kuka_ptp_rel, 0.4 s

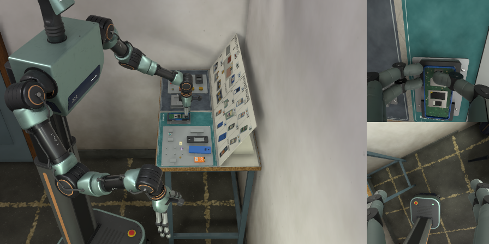R joints 23 11 94 23 -105 95, 565 -250 1114, 21 21 -96, 3 -98 -21, 126, tips 0 -75 146, 12 74 147, -12 74 147. L joints -3 39 57 38 -61 87, 322 587 843, -2 11 -99, 29 -95 -11, 13, tips 0 15 129, 12 -15 131, -12 -15 131. Torso joints 945. Base. Camera 894 -1013 2269, -26 70 -66, 94 34 -1

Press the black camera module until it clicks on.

R: PTP_REL {A1 -0.26, A2 0.32, A3 0.39, A4 0.41, A5 -0.01, A6 0.14}
L: PTP_REL {A1 -3.38, A2 1.48, A3 7.14, A4 -0.09, A5 -3.16, A6 4.59}
L: GRIP(48.8)
L: SET_thumb({thumb_x 0.0, thumb_y 20.9, thumb_z -0.1})
L: SET_index({index_x 0.0, index_y -17.2, index_z 2.6})
L: SET_middle({middle_x 0.0, middle_y -16.9, middle_z 2.5})
